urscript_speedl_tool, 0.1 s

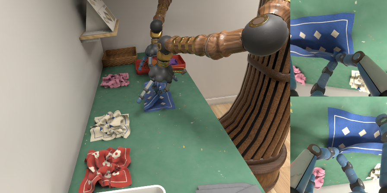R 4 540 1184, -14 97 -21, -53 -26 -81, 0, tips 0 -13 176, 116 0 177, 0 6 172, -116 0 177. L 19 541 911, -17 97 19, 66 25 -71, 0, tips 0 4 175, 146 0 158, 0 -16 175, -146 0 158. Base. Camera 644, -5 52 85, 99 10 0

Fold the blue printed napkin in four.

speedl(in_tool([0.056, -0.055, 0.040, 0.07, -0.01, 0.00]), a=5) # right
rq_move(255) # right
set_thumb([0.000, 0.000, 0.000]) # right
set_index([0.000, 0.000, 0.000]) # right
set_middle([0.000, 0.000, 0.000]) # right
set_ring([0.000, 0.000, 0.000]) # right
speedl(in_tool([0.051, 0.053, 0.039, -0.04, -0.01, 0.01]), a=5) # left
rq_move(254) # left
set_thumb([0.000, 0.000, 0.000]) # left
set_index([0.000, 0.000, 0.000]) # left
set_middle([0.000, 0.000, 0.000]) # left
set_ring([0.000, 0.000, 0.000]) # left
set_base([0.000, 0.000, 0.00])
